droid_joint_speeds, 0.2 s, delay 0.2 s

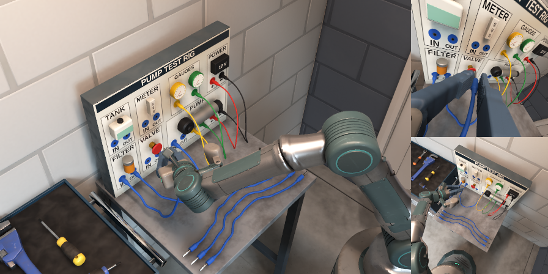R joints -45 28 98 97 -59 112, 637 304 1111, 85 -35 -39, -33 -93 12, 12. Torso joints 134. Base. Camera -77 804 2057, 53 -47 -71, -67 -75 0

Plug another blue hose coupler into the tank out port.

[0.17, 0.13, -0.20, -0.50, 0.57, -0.04, 1.00, 0.000, 0.000, 0.000, 0.00]
